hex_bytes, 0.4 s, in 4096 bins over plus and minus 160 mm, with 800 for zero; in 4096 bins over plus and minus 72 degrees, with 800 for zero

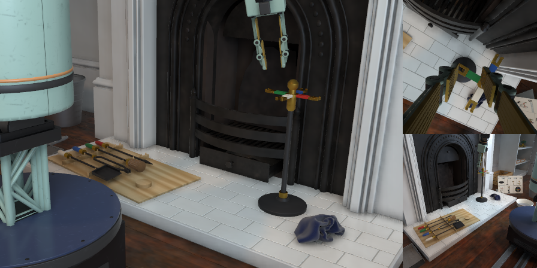R 245 239 1607, 22 96 16, 96 -18 -22, 48. Base. Camera 794, 1 30 95, 100 -3 0

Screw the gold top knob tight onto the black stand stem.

7FD78A8697B57CE777B9B800800800
